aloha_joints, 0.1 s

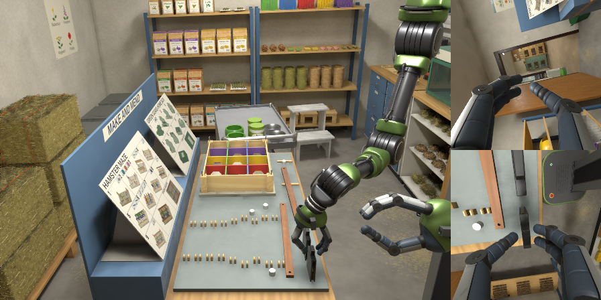R joints -47 21 78 -27 -76 -130, 485 153 976, -8 0 -100, -100 4 8, 25, tips 0 -21 145, 12 20 147, -12 21 147. L joints 60 8 131 40 -99 -57, 478 511 1322, 99 -16 0, 5 33 -94, 12, tips 0 15 145, 12 -14 147, -12 -14 147. Torso joints 781. Base. Camera 716 1053 1710, 2 -91 -40, -100 0 -4
[1.051, 0.146, 2.278, 0.703, -1.720, -0.998, 0.10, 0.000, 0.015, 0.145, 0.012, -0.014, 0.147, -0.012, -0.014, 0.147, -0.819, 0.366, 1.367, -0.470, -1.329, -2.262, 0.20, 0.000, -0.021, 0.145, 0.012, 0.020, 0.147, -0.012, 0.021, 0.147, 0.781, 0.000, 0.000, 0.000]

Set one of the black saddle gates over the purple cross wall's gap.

[1.051, 0.146, 2.278, 0.703, -1.720, -0.998, 0.10, 0.000, 0.014, 0.145, 0.012, -0.014, 0.147, -0.012, -0.015, 0.146, -0.821, 0.362, 1.324, -0.477, -1.286, -2.237, 0.19, 0.000, -0.021, 0.145, 0.012, 0.021, 0.146, -0.012, 0.020, 0.147, 0.781, 0.000, 0.000, 0.000]
